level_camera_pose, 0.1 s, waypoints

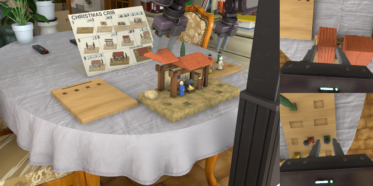R 380 388 1362, -15 97 21, 82 0 57, 35. L 72 275 966, -22 93 30, 82 0 57, 57. Base. Camera 1252, -1 42 91, 100 2 0
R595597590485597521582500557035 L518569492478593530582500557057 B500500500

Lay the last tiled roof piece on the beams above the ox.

R595597591485597521582500558035 L527575495478593531582500558047
